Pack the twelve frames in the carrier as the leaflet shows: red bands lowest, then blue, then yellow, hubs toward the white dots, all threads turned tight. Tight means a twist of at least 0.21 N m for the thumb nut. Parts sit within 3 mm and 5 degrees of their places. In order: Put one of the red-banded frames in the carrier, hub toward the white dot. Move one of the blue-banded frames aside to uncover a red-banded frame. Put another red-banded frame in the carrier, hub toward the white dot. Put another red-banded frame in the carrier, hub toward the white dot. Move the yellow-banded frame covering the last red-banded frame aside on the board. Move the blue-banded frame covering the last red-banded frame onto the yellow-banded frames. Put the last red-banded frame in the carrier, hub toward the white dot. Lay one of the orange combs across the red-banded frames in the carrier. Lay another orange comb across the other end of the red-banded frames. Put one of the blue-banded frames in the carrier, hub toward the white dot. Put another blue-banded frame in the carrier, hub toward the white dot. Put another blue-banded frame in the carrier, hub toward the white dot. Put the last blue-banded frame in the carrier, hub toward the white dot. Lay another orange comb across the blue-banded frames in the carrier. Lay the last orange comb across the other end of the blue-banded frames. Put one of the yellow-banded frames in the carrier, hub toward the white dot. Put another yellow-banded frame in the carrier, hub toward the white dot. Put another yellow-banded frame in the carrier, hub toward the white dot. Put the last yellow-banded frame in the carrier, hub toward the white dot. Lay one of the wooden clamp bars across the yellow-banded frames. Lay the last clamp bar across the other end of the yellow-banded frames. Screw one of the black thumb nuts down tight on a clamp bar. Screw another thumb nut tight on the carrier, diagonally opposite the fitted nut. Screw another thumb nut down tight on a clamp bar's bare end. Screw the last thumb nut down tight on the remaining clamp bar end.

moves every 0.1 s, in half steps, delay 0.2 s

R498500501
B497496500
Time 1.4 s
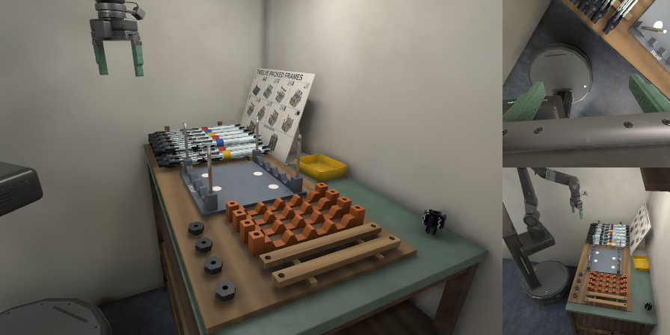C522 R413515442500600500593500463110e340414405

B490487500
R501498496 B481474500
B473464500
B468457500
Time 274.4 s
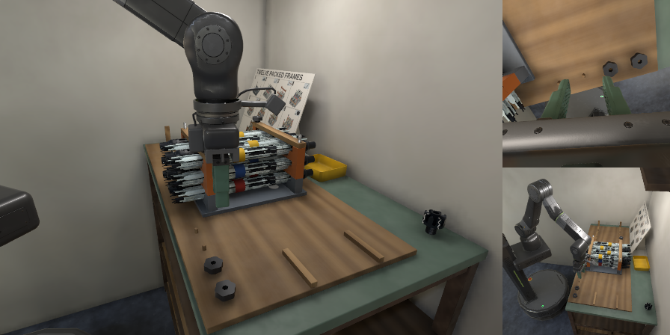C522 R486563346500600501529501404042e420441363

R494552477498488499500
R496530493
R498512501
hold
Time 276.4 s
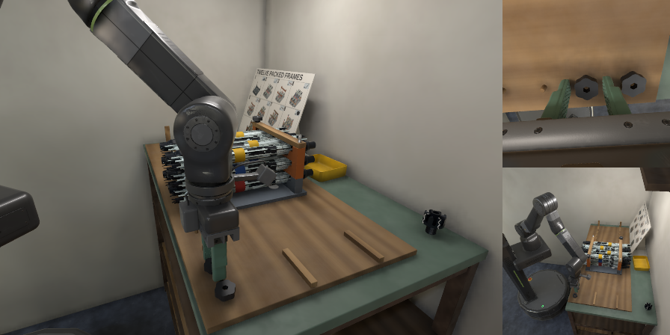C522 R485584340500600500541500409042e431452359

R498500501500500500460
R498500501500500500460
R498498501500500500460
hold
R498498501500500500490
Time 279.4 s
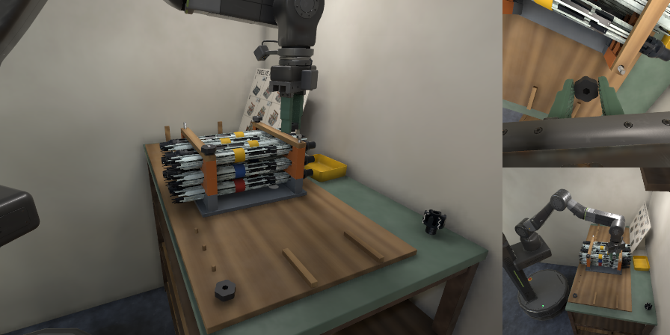C522 R524540401500600499545501589031e434463391

R507512513502482499500
R501512504
R498512501
R498508499
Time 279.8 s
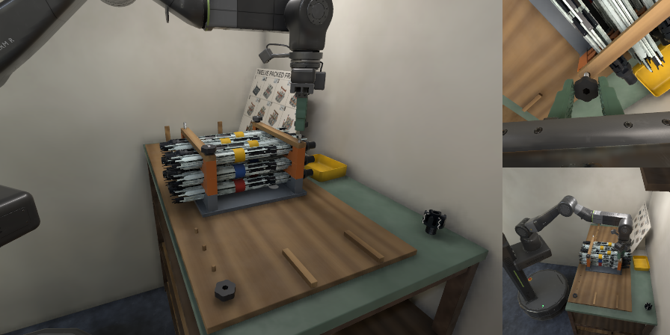C522 R528542407500600500521500598031e437468393

hold
hold
hold
hold
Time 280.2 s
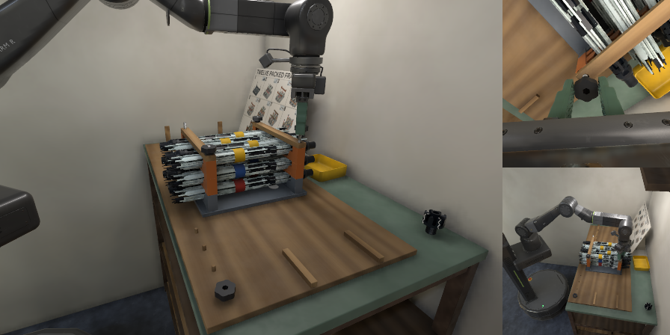C522 R528543407500600500521500598031e437469394

hold
R495496497
hold
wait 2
R496500499
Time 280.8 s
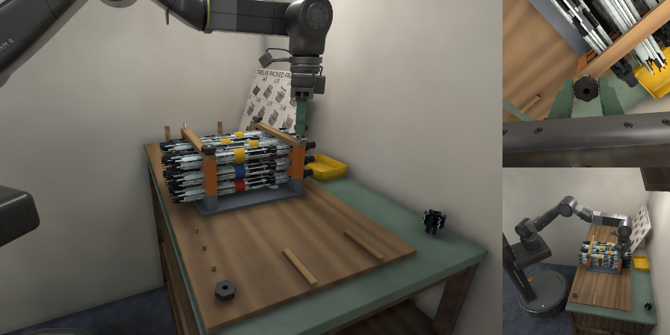C522 R528543407500600500522500598031e437468393

R496506499499500502500
R498516499
R498526501
R498518499
R498508499
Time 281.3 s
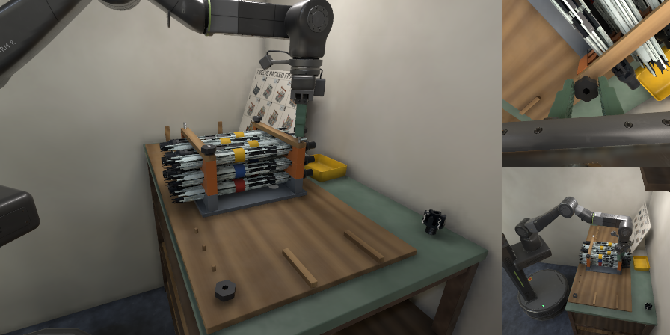C522 R528546407499600500522501598031e438470394

hold
hold
R498500499499524498500
R498500501499552498500
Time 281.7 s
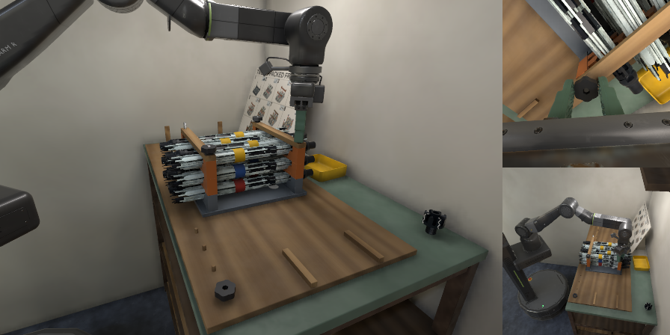C522 R528548407499600500521501598031e438471394

R498502501500582500500
R498502501502604499500
R500502500500614500500
R500502500500616500500
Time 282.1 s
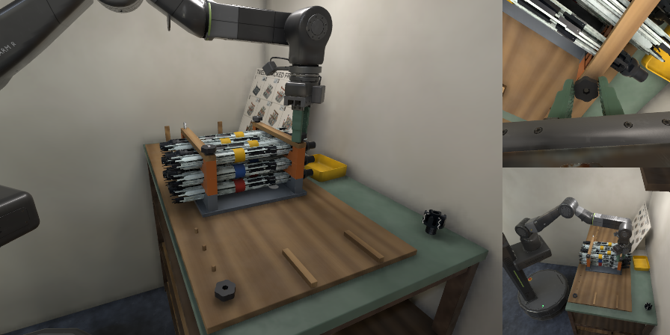C522 R528548407499600500563500578031e438470394

R500502500500616500500
R499502498500616500500
R499502498500616500500
R499502498500616500500
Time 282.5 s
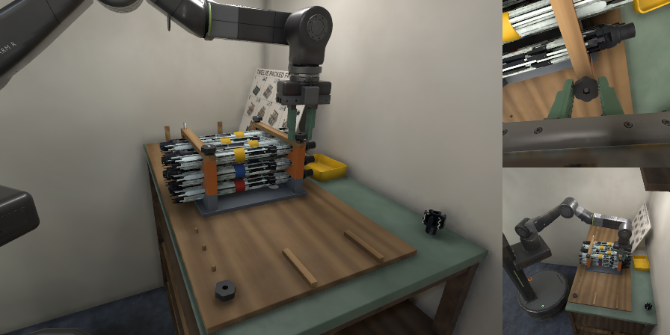C522 R528548407500600501600500502031e438470394

R499502498500618500500
R499502498500618500500
R499502498500616500500
R498502499500616500500
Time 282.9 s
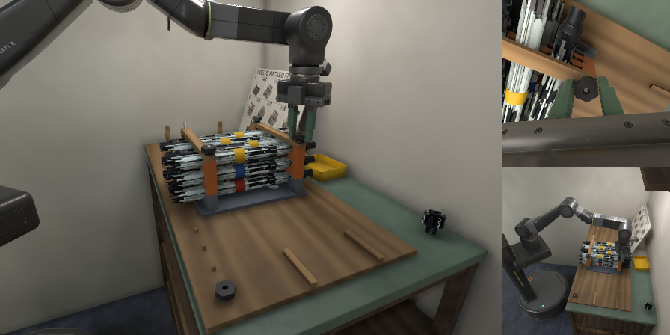C522 R528548407500600501566500425031e438470394

R498502499500616500500
R498502499500616500500
R498502499500616500500
R498502499500616500500
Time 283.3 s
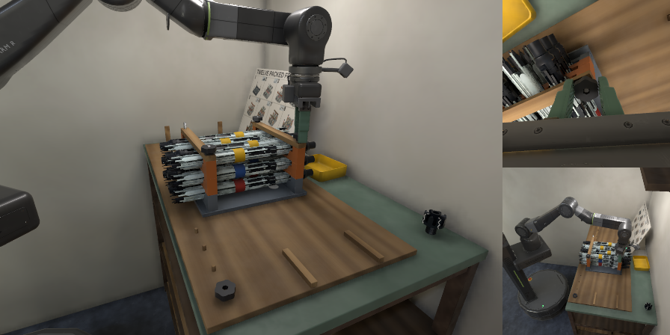C522 R528548407501600500485500401031e438470394

R498502499500616500500
R498502499500618500500
R498502499500618500500
R498502499500616500500
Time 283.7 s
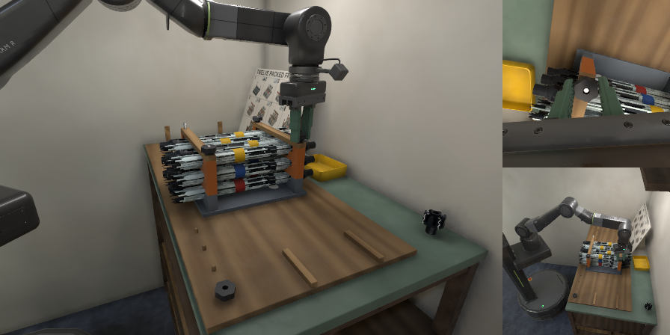C522 R528548407501600499415500448031e438470394

R498502499500616500500
R498502499502612499500
R498502499502592499500
R498502499500568500500
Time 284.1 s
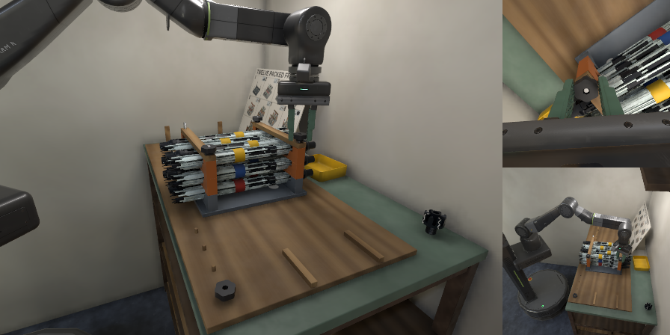C522 R528548407500600499405500532031e438470394

R498502499500536500500
R498502499500512500500
hold
hold
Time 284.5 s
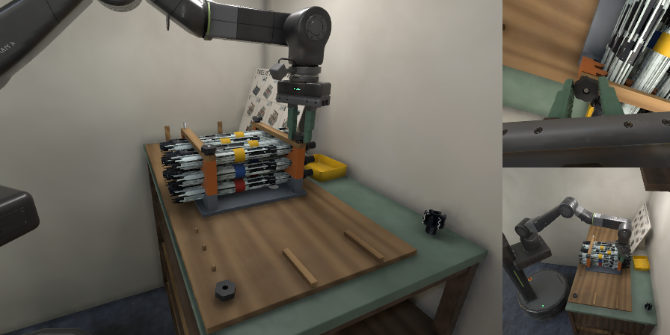C522 R528548407500600499426500567031e438470394

R498502499500500500510
R498502499500500500508
hold
hold
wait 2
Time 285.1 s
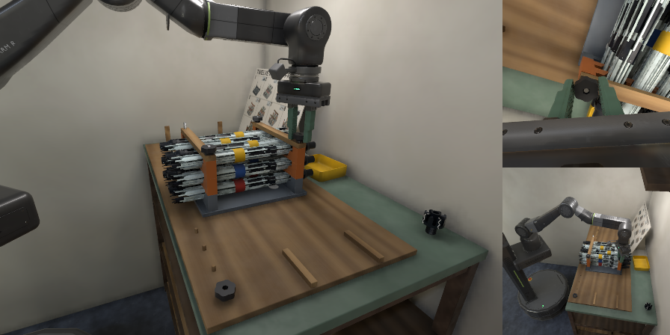C522 R528548407500600499426500567041e438470394

R498494499500488500500
R498496501500464500500
R498496501502434499500
R498496501502406499500
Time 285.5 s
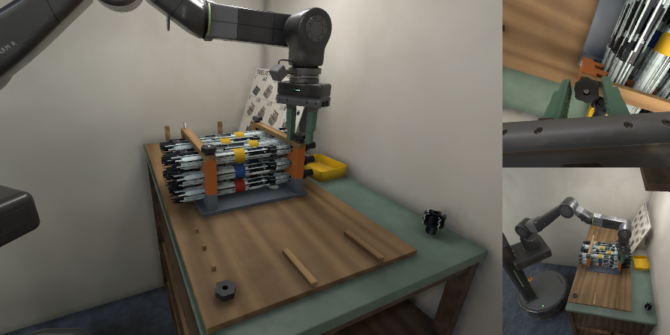C522 R528548407500600499421500562039e438470394

R499496498500392500500
R498496499500386500500
R498496501502384499500
R498496501502386499500
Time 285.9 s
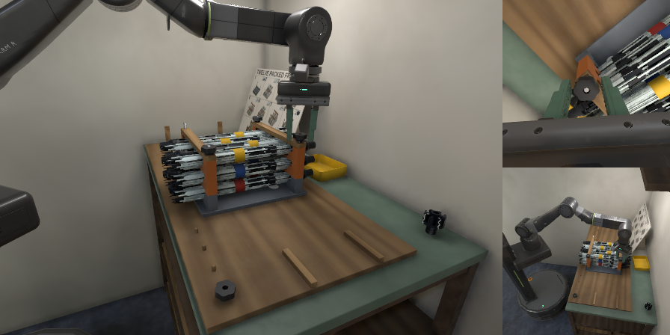C522 R528548407500600500400500495039e438470394

R498498499500386500500
R498498499500384500500
R498496499500384500500
R498498499500386500500
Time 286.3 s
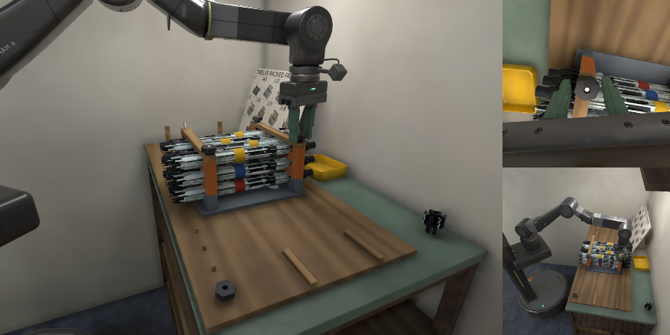C522 R528548407500600500440500420039e438470394

R496498499499386498500
R496498501499384498500
R496496499500384500500
R498498499500384500500
